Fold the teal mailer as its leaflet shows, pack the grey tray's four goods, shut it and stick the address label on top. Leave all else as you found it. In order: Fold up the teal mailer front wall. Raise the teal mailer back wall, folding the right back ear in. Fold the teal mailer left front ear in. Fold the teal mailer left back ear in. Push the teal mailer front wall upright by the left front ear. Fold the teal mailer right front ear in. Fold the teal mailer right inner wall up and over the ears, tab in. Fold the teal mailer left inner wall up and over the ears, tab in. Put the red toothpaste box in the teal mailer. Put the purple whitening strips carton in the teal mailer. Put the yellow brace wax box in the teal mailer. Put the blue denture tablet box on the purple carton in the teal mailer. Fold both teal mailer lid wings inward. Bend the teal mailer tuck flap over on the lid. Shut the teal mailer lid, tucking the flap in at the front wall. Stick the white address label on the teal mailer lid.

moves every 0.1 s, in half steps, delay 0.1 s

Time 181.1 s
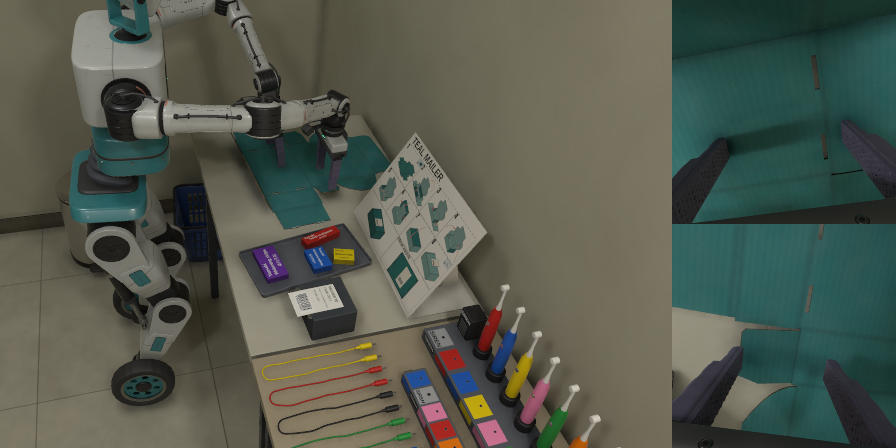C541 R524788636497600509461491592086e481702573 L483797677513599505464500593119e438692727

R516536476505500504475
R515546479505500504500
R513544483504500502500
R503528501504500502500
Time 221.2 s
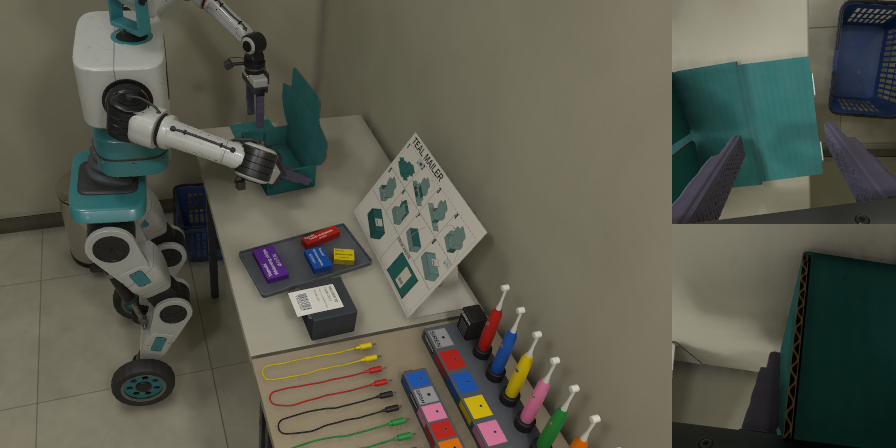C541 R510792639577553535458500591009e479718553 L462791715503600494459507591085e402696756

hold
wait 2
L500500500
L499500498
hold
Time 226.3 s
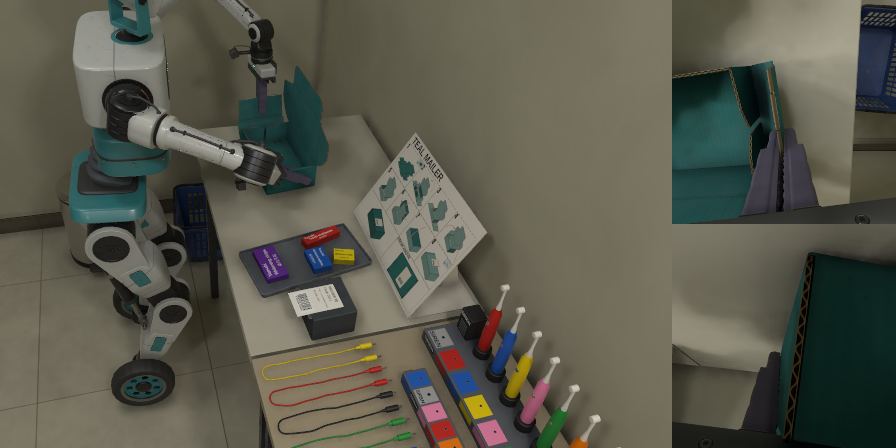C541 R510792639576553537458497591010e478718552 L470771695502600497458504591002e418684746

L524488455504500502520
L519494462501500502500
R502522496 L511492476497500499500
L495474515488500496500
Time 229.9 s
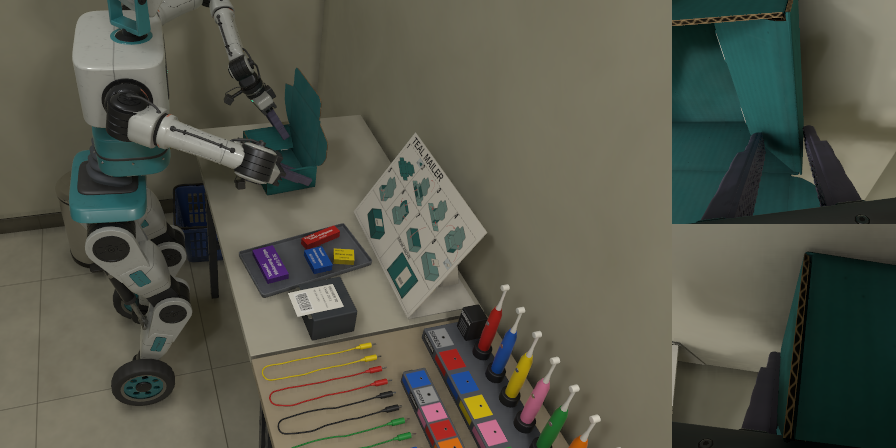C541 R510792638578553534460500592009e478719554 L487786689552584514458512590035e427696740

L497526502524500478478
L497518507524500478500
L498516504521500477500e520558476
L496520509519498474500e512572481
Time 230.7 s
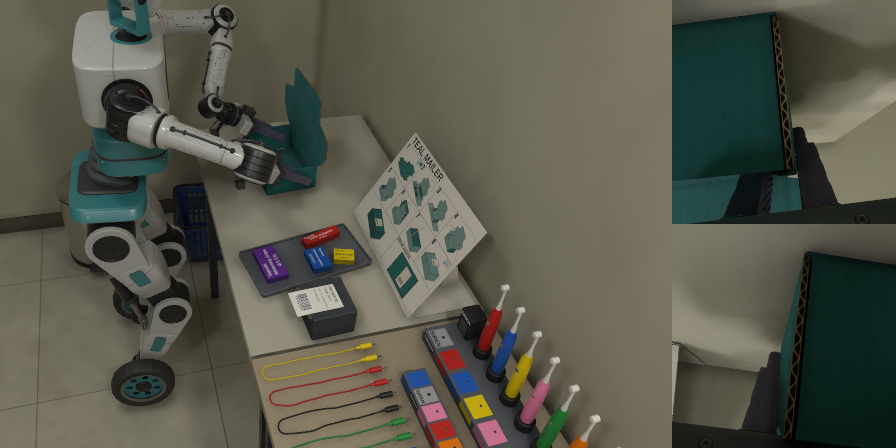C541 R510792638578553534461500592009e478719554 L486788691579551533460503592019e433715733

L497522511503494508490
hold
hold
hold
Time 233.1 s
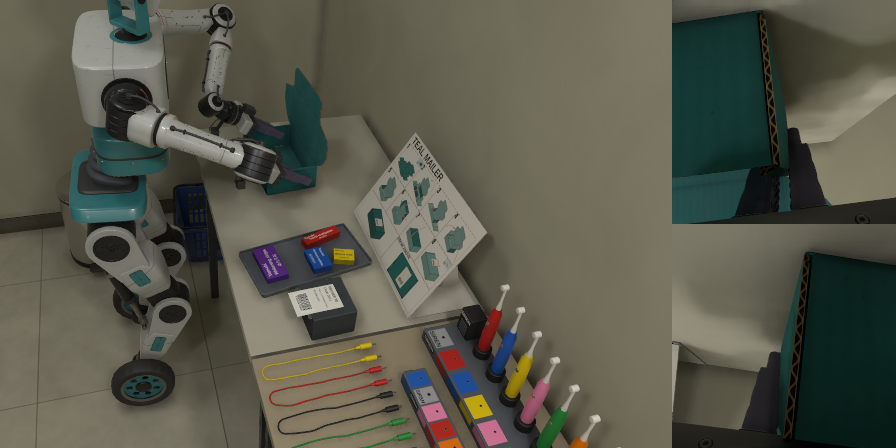C541 R510792638578553533461500592009e478719554 L486788692578553533460500592009e432715735

hold
hold
hold
hold
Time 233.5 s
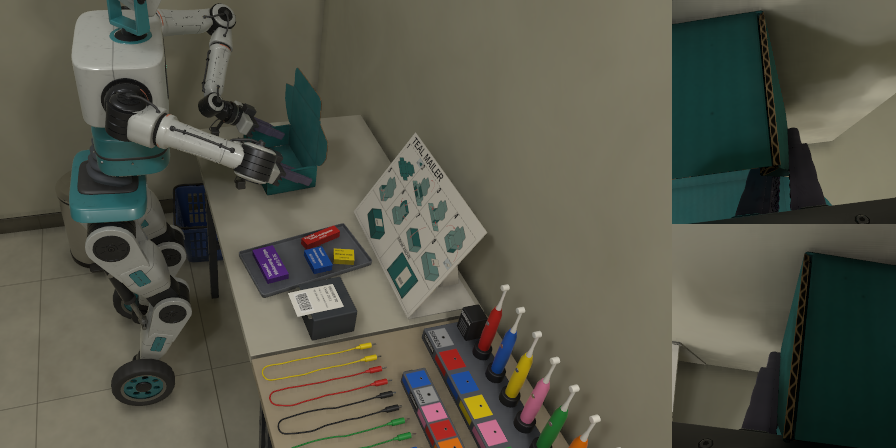C541 R510792638578553533461500592009e478719554 L486788692578553533460500592009e432715734

L508526505
L508530505
L508536505500500500500e495530496
L508542505502500499500e492540498
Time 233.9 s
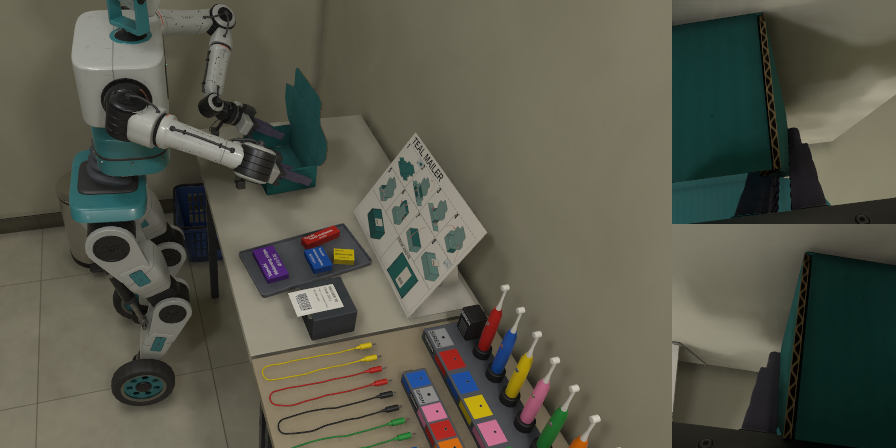C541 R510792638578553533461500592009e478719554 L486788692578552534461500592010e432716735

L508544505501498497500e491546496
L505544504501498494500e491546494
L504542502504498491500e494548490
L504540502505500490500e494548487
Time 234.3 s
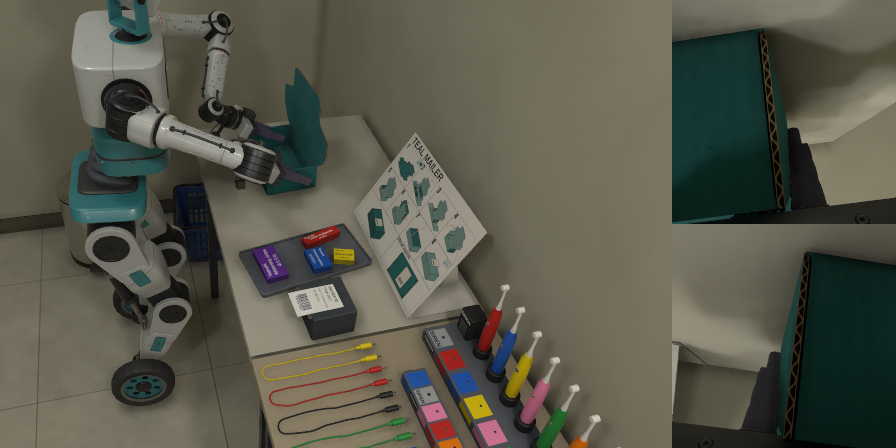C541 R510792638578553533461500592009e478719554 L487790692579550534460500592010e430721735

L502540503505500490500
L502542503505500490510
L502542503508500490509
L502544503511500491500
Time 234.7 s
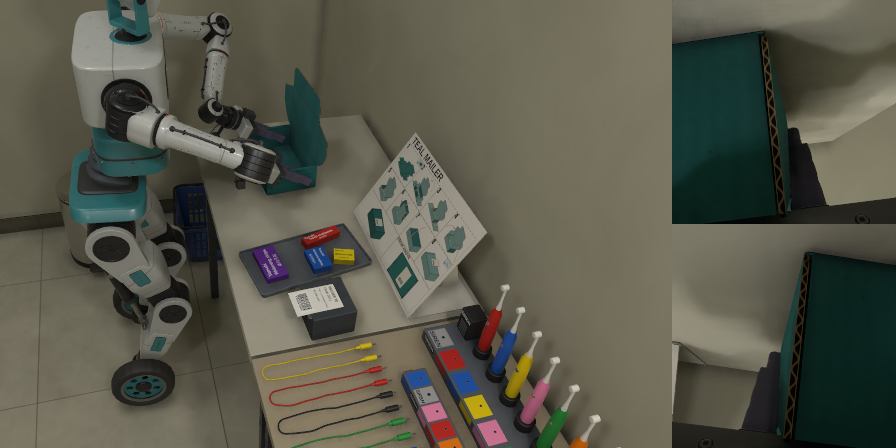C541 R510792638578553533461500592009e478719554 L487791692579550534460500592009e429722736

L501544506514500492500
L501546506515500493500
hold
hold
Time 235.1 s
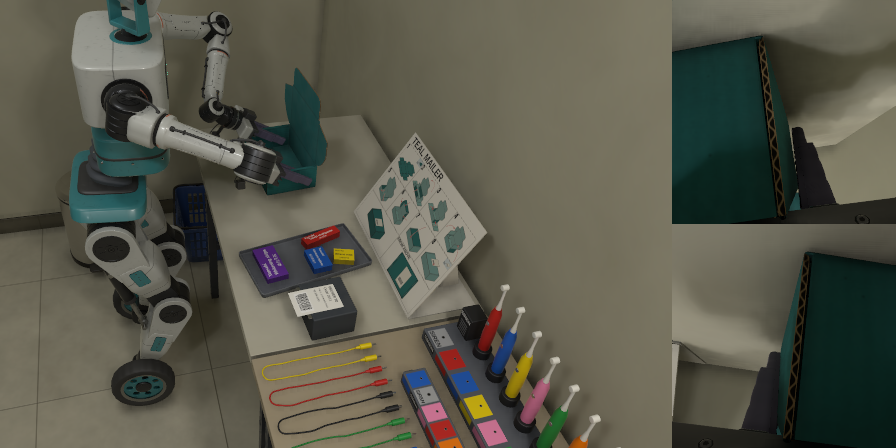C541 R510792638578553533461500592009e478719554 L487792691578553533463498593018e429722736

hold
hold
hold
R501516502503500493515e498514508 L507522512507496489506
R501512502502502496517e499510510 L512510511500496493508
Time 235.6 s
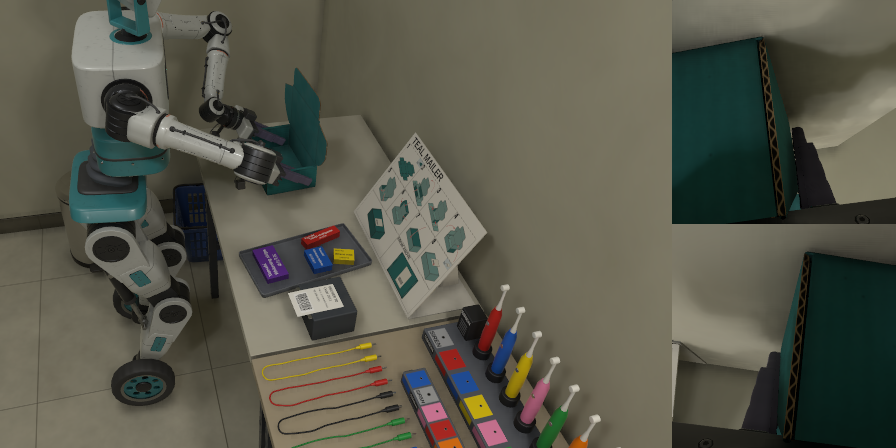C541 R510792638578553533461500592009e479718554 L486793691577555531463499593018e428721737

R503502501500502500500e500500504 L513496513501496494500
R502492499497502507507e503484501 L509486511501496502509
R495472496493502516500e506456494 L497470502497498514500
R484456493488500526500 L486454497491500524500
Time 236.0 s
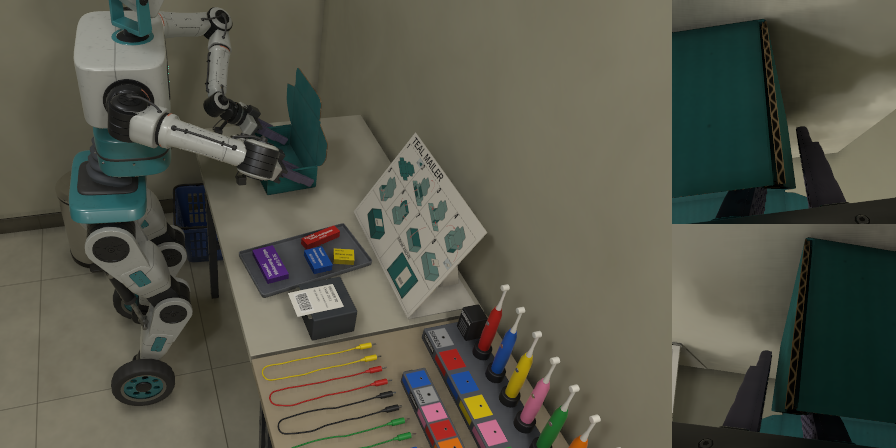C541 R510789638574560530462500592027e479713554 L488789692573561531461500592027e427717739

R480450491486500530500 L480448494487500529500
R479450492485500533503 L479450492487500532500
R478448490486500535500 L480448491486500535500e488442515
R479448489486500535500e494464494 L479448492485500533503e485442514
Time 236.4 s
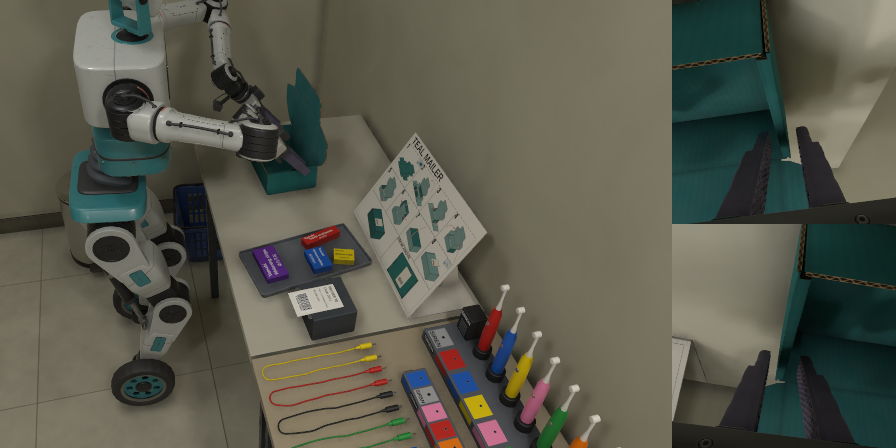C541 R506777636556579523462500592030e479698551 L483777691556579524462500592027e424704744

R486456481487504532500e493448488 L477450500487502532500
R493466474490508530512e491446494 L473454510490506530504
R499478475498518523500e493472493 L476464518494518525500
R503492475501530516509 L478476525500528519500
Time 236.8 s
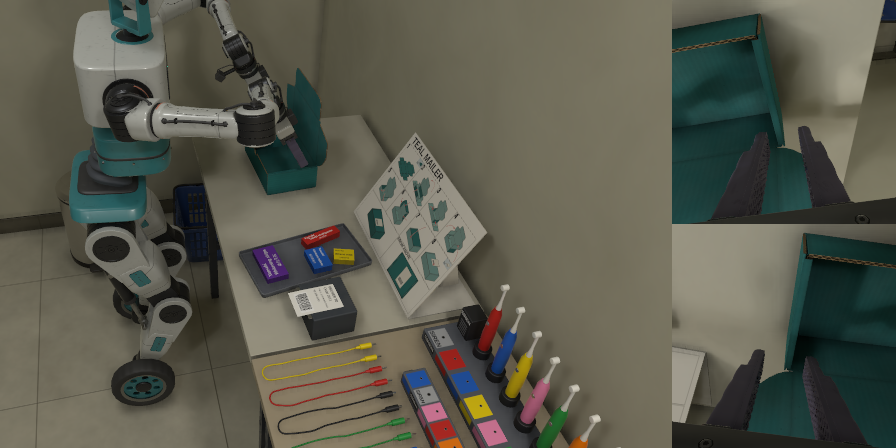C541 R504769632540591515468498595042e478689549 L478767692539591514468499595031e417695748

R512500469503534512500 L478482533502532515500
R514500465503534512509 L476482536502532515503
R514502463503534512500 L475482539502532515500
R514502463503534512509 L473482540502532515500
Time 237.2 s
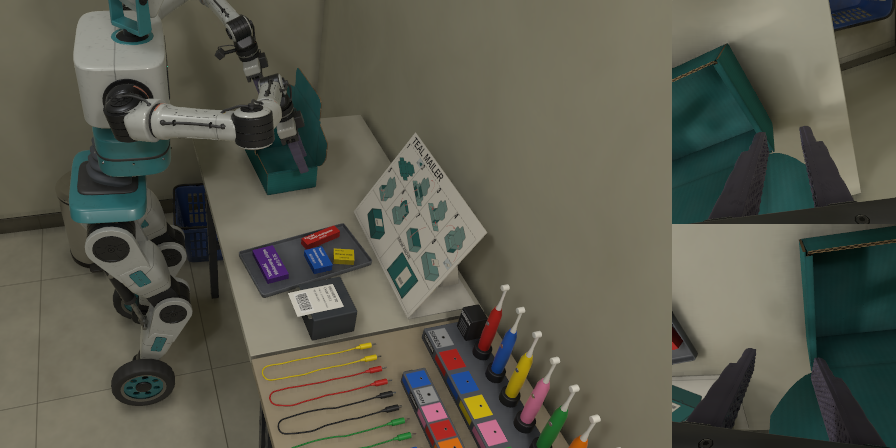C541 R506768625533594508494494600060e477690546 L473762700531595507492495600034e406694754

R516502462503534512500 L473480540502534515500
R517500463503534512509 L473480540502534515500
R516500464503534512500e496500486 L473480540502532515500
R513500464503534512509e495498484 L474478542502532515503
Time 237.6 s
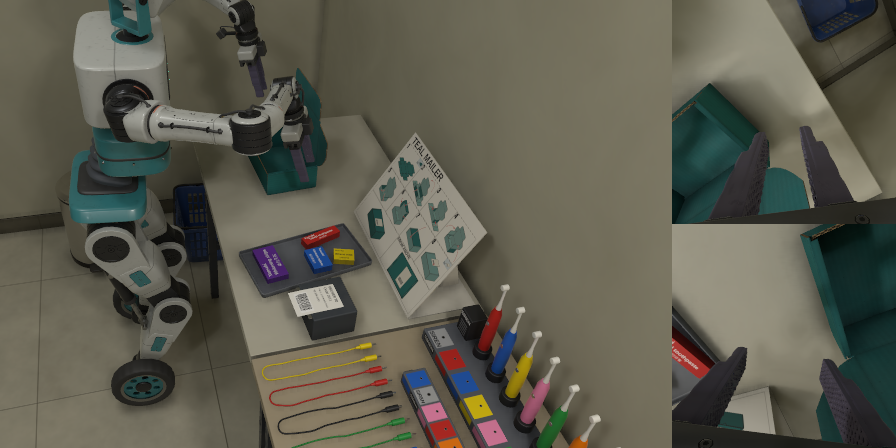C541 R510768616525597502521492597078e476691542 L467758709521598502518494598034e396693758

R514500463502534511500e495500484 L473478540503534517500
R516500464502534511510e495504484 L473480540503534517505
R514500465503534512500e495500489 L474480542502532515500
R514500465503534512509 L473478543502532515500
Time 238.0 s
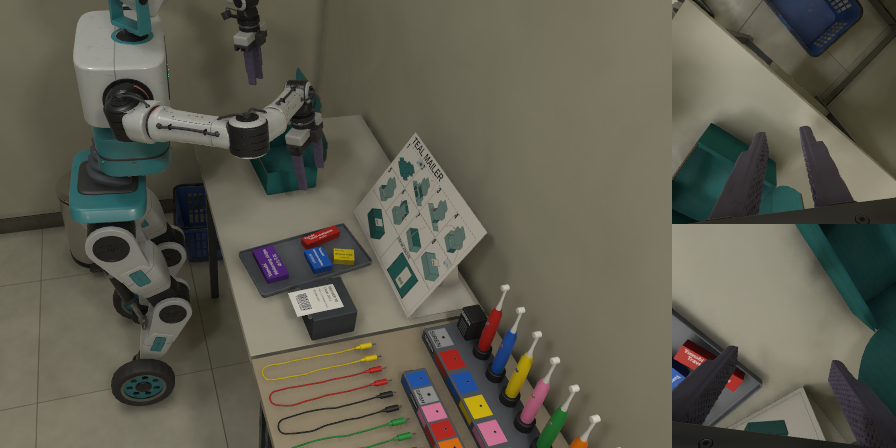C541 R513768608517599499546493588097e475691539 L461753718510600499543497590039e392693759

R513498468503534512500 L473478543502532515500
R509500473503532512509 L475480539504530514500
R509502476503532512500 L484488524504520510500
R509504476505534511508 L495496508
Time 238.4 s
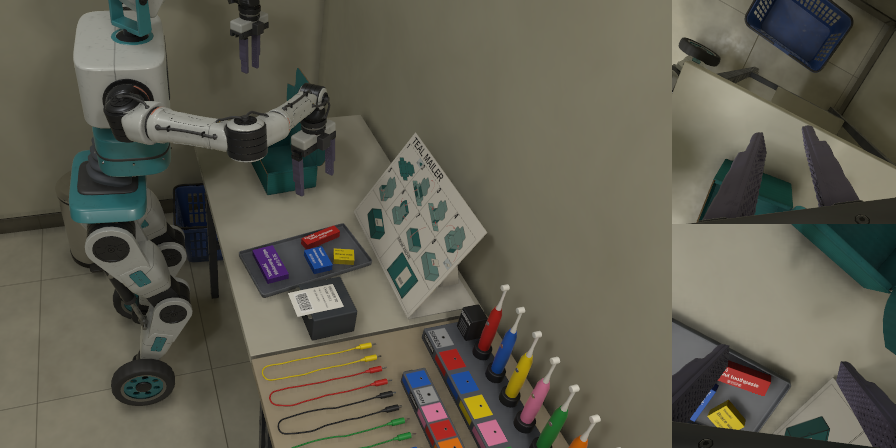C541 R515768602507600499568496574115e474692538 L456749726500600500561500580039e390692760

R511504472504532510500
R511508465502526511500
R517522444501516506500
R522536422
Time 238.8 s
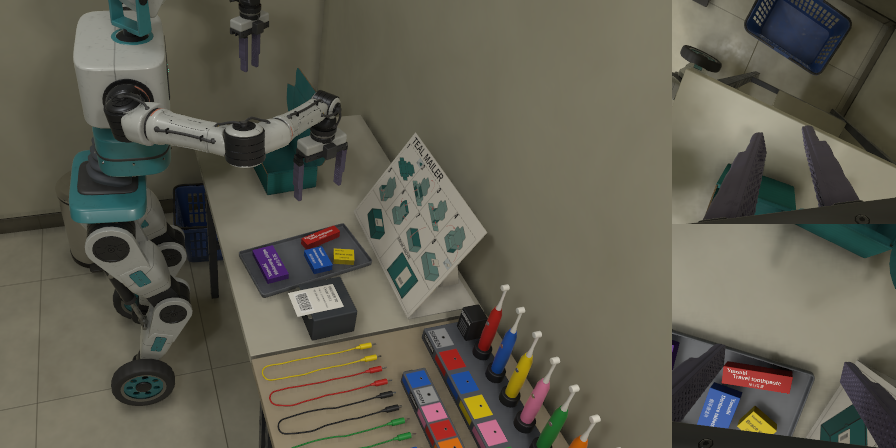C541 R518770594500600500581500559123e473695534 L456749726500600500561500579039e390692759

R522550414e480520456
R517552421e482518464
R508534453e490510480
R502512485
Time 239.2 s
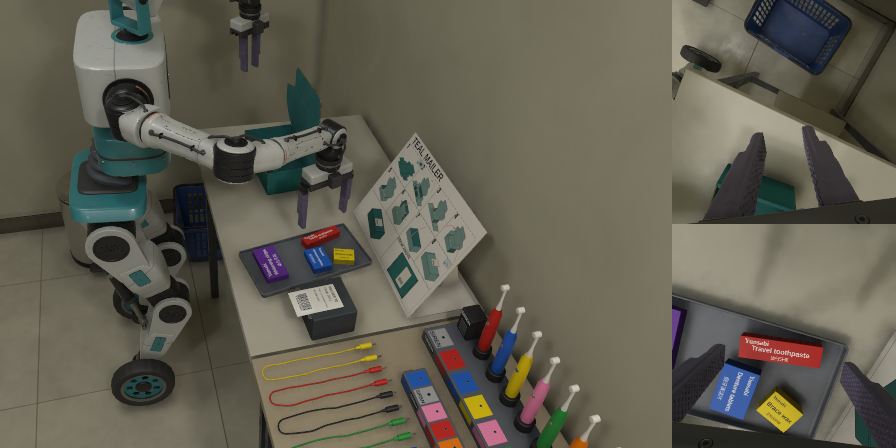C541 R521780578500600501581500559123e469698526 L456749726500600500561500579039e390692759

hold
hold
hold
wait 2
R497498499 L498500501
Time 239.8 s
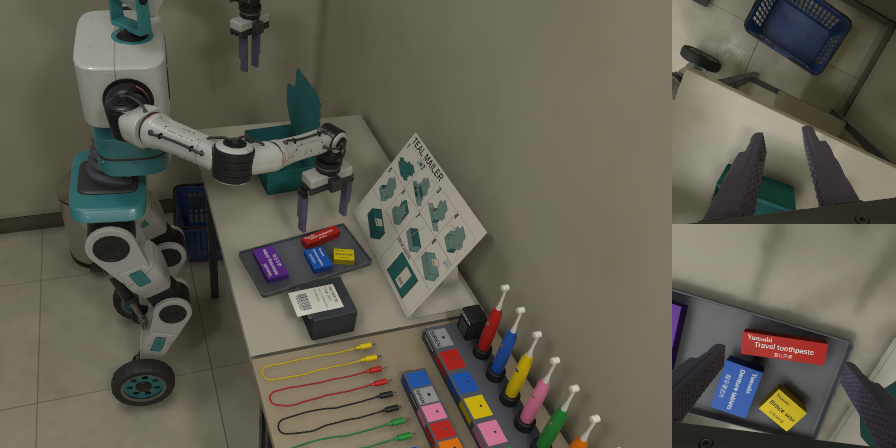C541 R521780578500600500581500559123e469698526 L456749726500600500561500579039e390692759

hold
R500500500
hold
hold
R500528500500500500497
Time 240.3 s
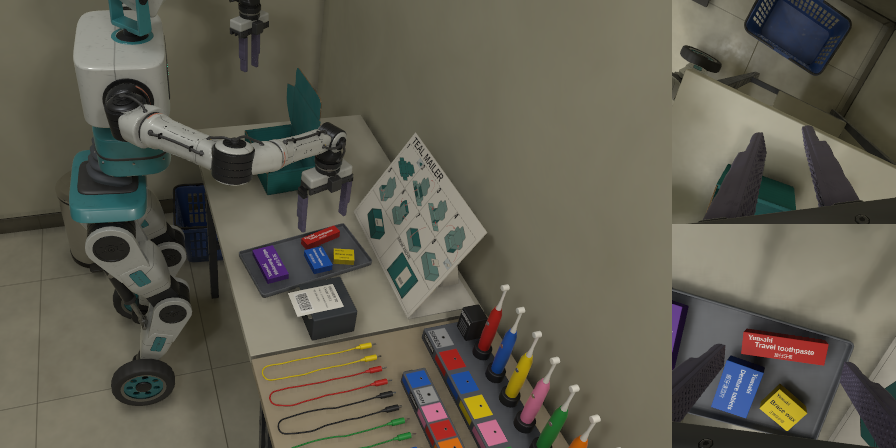C541 R521780578500600500581500559123e469698525 L456749726500600500561500579039e390692760

R499556498
R499564498
R500556500
R500540500500500500497
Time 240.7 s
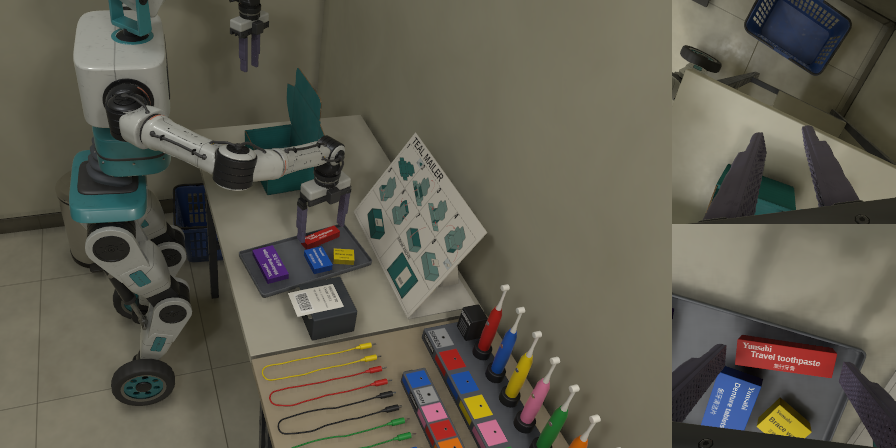C541 R521792578500600500581500559120e470703527 L456749726500600500561500579039e390692760

R500524500
R501510502500500500497
R501504502
R500502500500500500497
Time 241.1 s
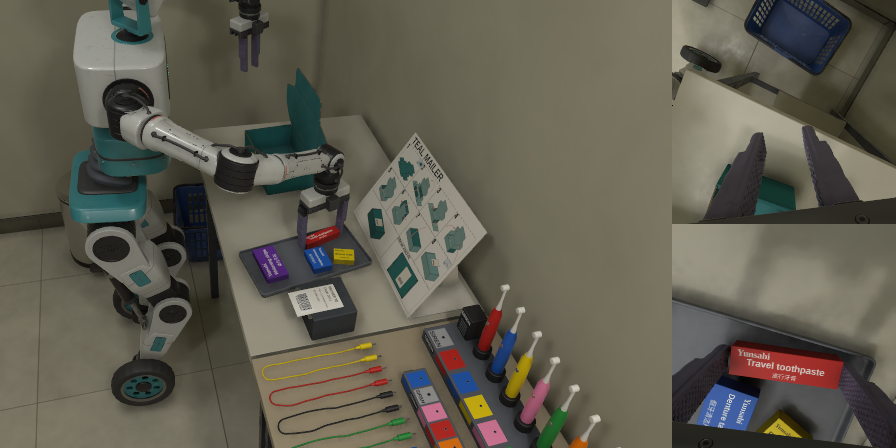C541 R521795578500600500581500559115e470705527 L456749726500600500561500579039e390692760

R500502500
R500502500500500500497
R500502500
R500502500500500500497
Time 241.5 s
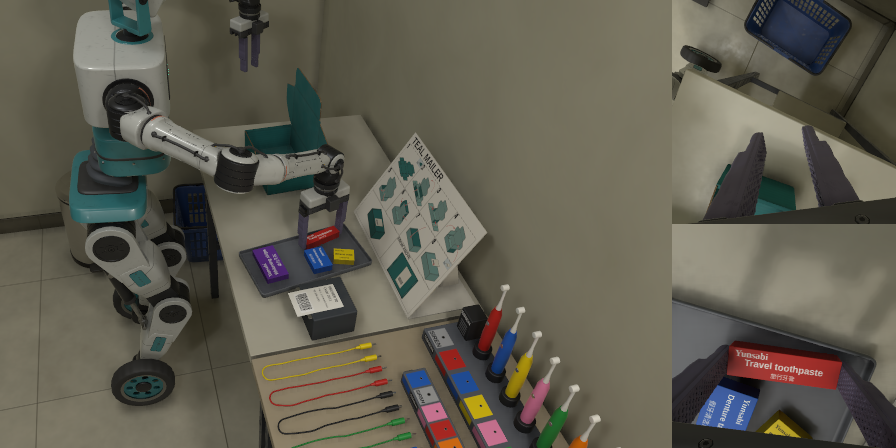C541 R521796578500600500581500559109e470705528 L456749726500600500561500579039e390692760

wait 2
R500458500
R500414500e493462488
R501394502e490450487
R496400505
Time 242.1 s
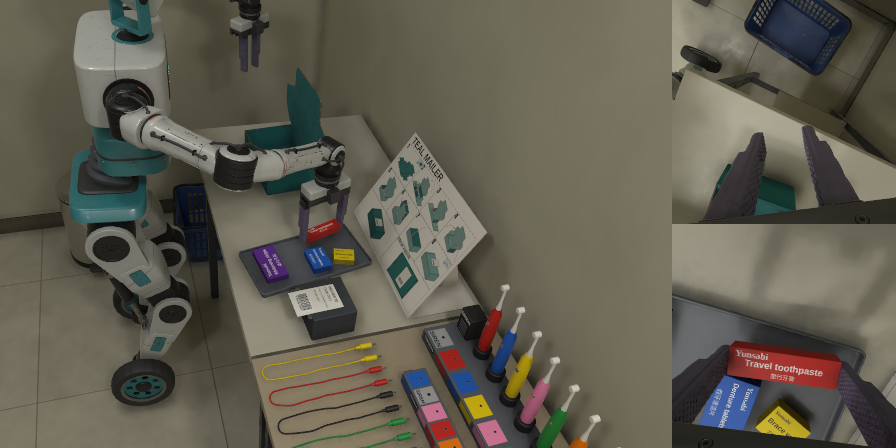C541 R521784578500600500581500559109e469698526 L456748726500600500561500579039e390692760

R488418519500496500500
R478440537500490500500
R470468550500478500500
R466490559498468501500
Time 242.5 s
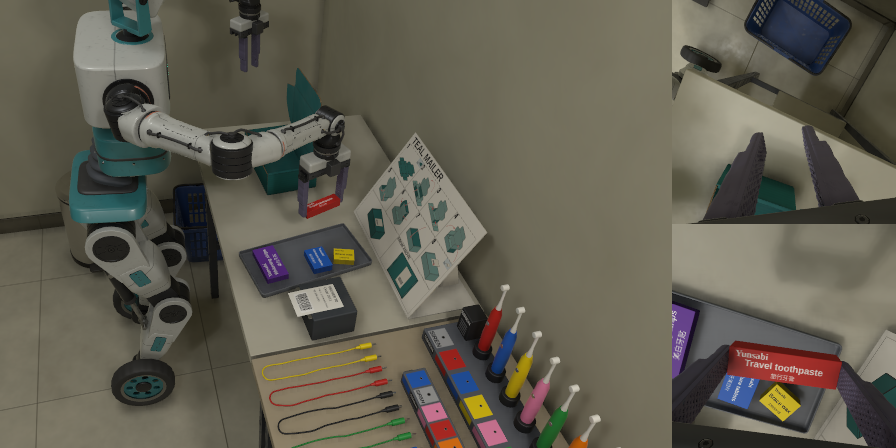C541 R518768583500600500577499563109e469693527 L456748726500600500561500579039e390692759

R461500569498464501500
R454502578500464500500e519492538
R453500579501464502500e518490541
R453500579501464502500e521494548
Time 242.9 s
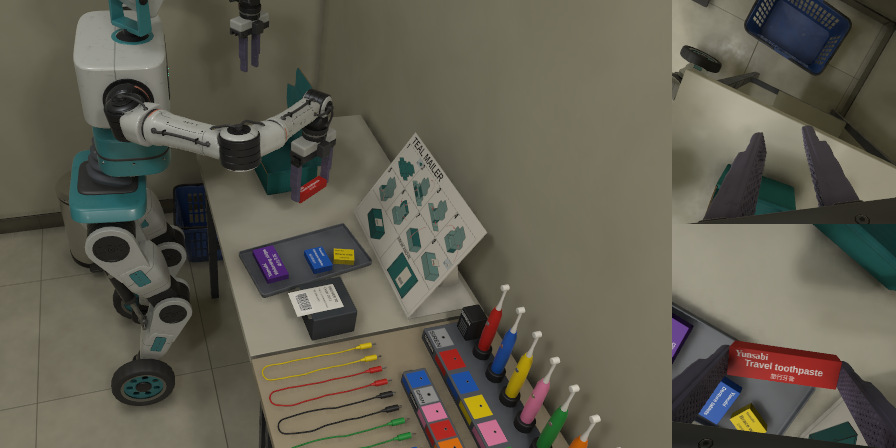C541 R509767599500600500557500582109e473692535 L456749726500600500561500579039e390692759

R454500581500464500500e520496551
R454500581502464499500e518498552
R454500581503464501500e517498558
R454500581501464502500
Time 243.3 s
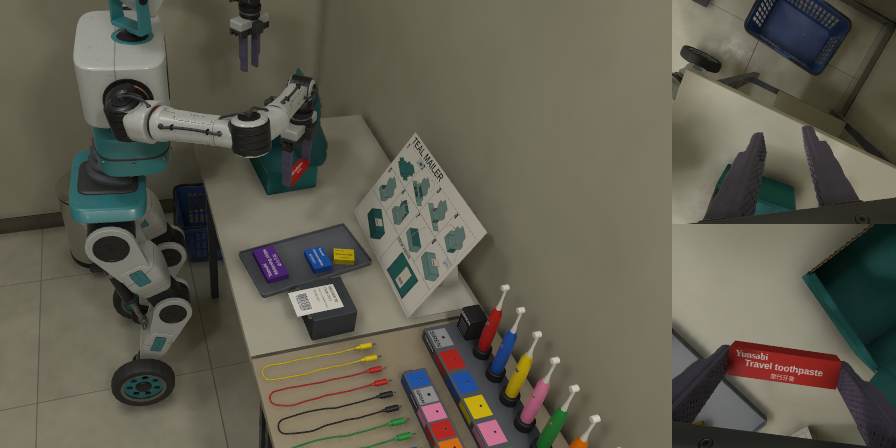C541 R498767617500600500533500595109e478691547 L456749726500600500561500579039e390692759

R454500581500464500500
R454500581500464500500
R454500581500464500500
R453500579503464501500e503498573
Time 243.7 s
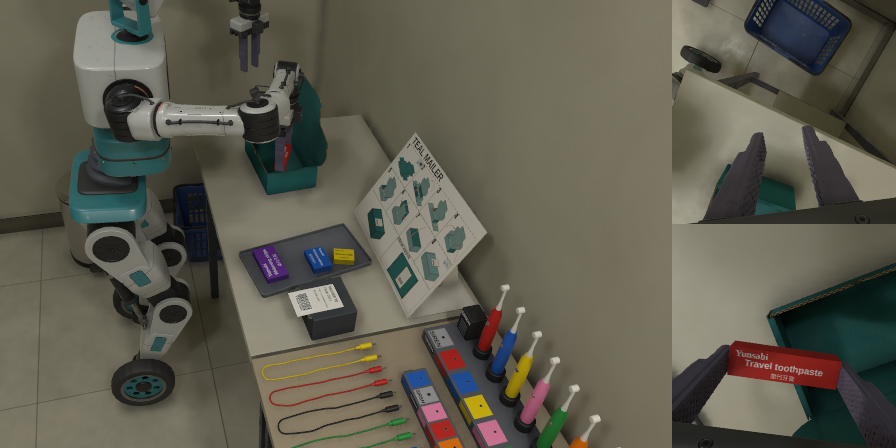C541 R488767635500600499505501600109e480692563 L456749726500600500561500579039e390692759

R453500579503464501500
R454500578500464500500
R461500569500464500500
R468502558502464499500
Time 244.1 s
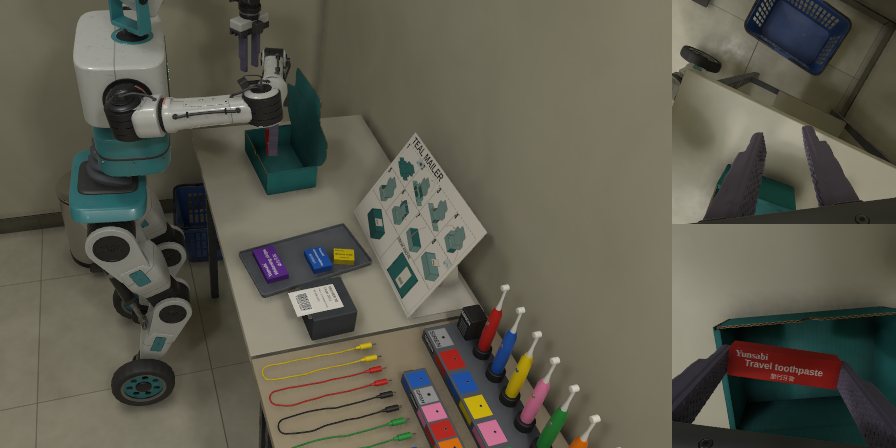C541 R478767652500600499477501597109e480692579 L456749726500600500561500579039e390692759

R471516548502474499500
R474528545500486500500
R484522527 L501500502
R494508509
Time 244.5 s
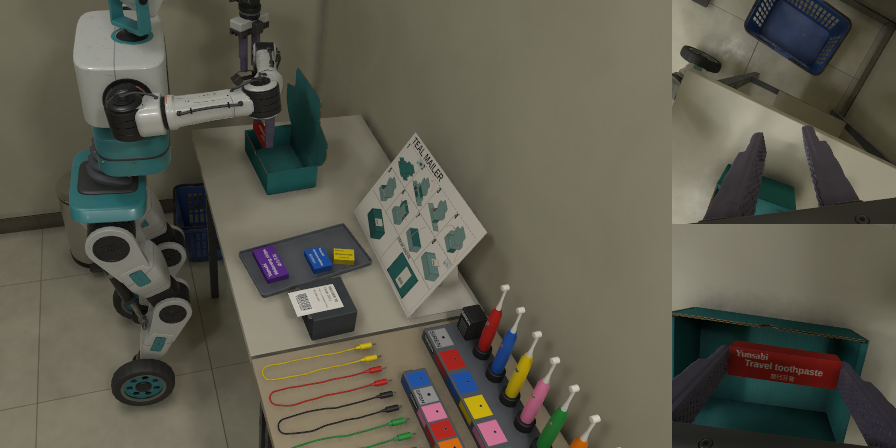C541 R472771663500600499461501592109e478695589 L456749726500600500561500579039e390692759

R500500500
R500498500503500501500
hold
hold
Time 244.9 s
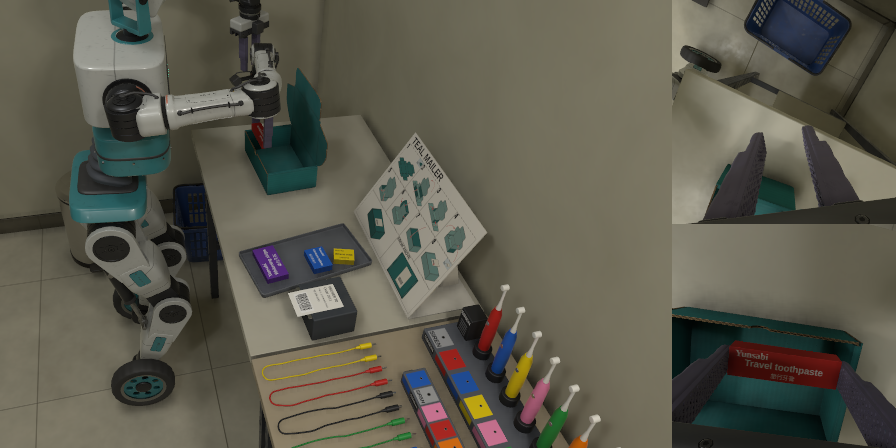C541 R472771663500600500462500592109e478695588 L456749726500600500561500579039e390692759

R503534501e500512507
R503566501e500526504
R502576499
R500570500
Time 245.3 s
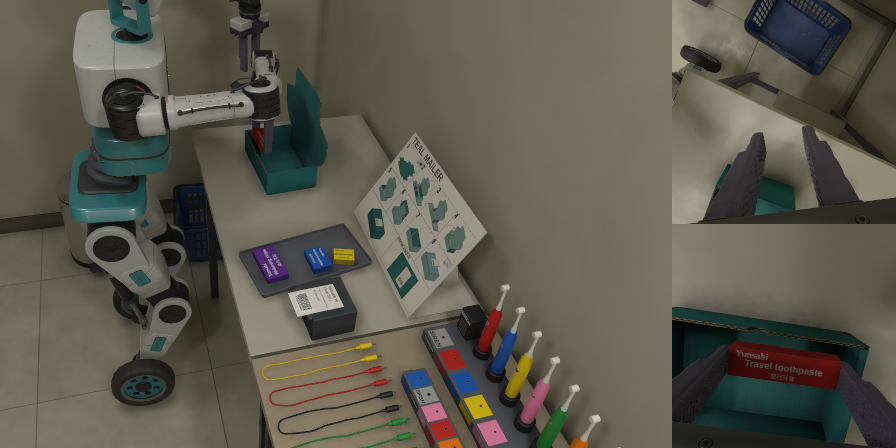C541 R472781663500600500462500592109e478700589 L456749726500600500561500579039e390692760

R500562500
R500552500
R500540500
R500528500
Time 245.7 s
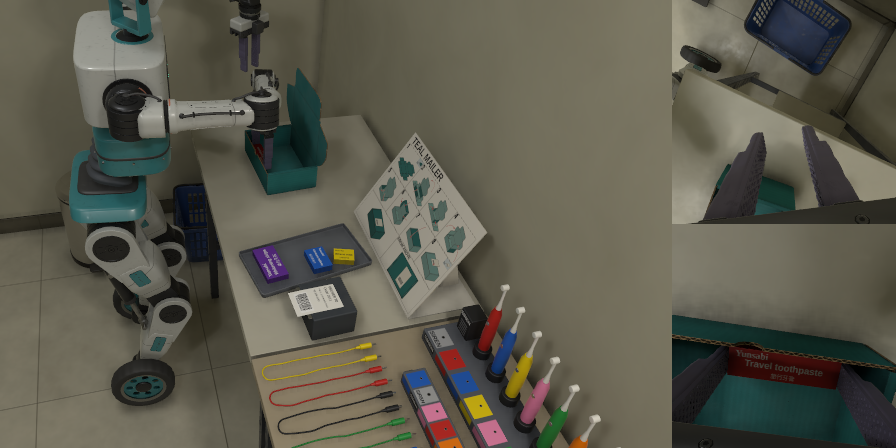C541 R472794663500600500462500592109e478707590 L456748726500600500561500579039e390692759

R500514500
hold
hold
R500500500500502500513
R500498500
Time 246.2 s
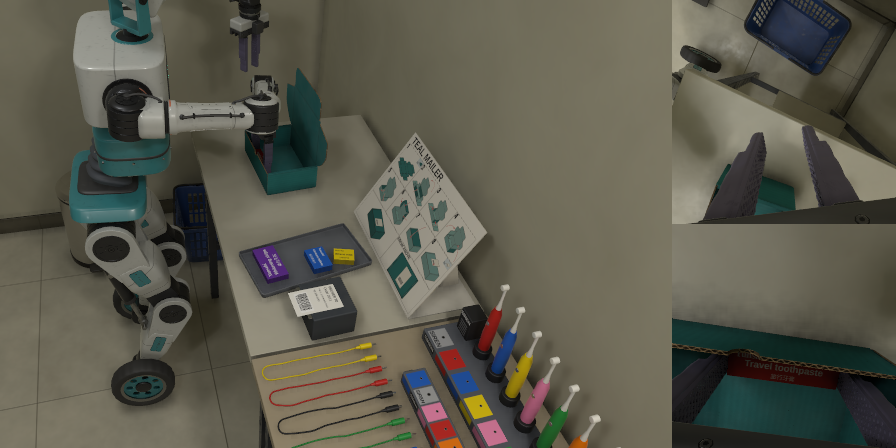C541 R472796663500600500462500592109e478708591 L456748726500600500561500579039e390692759

hold
R501492502
R500468500e502476499
R500442500
